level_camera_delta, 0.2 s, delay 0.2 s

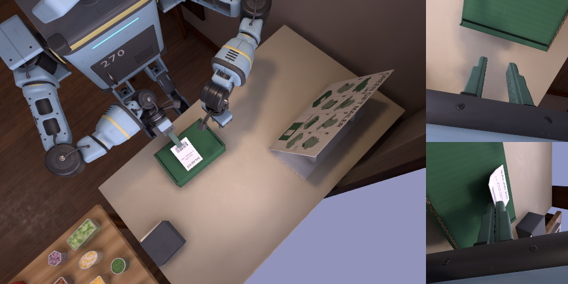R -211 906 298, 44 70 -56, 44 -71 -54, 0. L -58 900 379, -2 100 -1, -68 -1 73, 29. Base. Camera 1049, -8 95 31, 100 9 0

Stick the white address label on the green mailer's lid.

R490533513500500500514 L500500500 B500500500
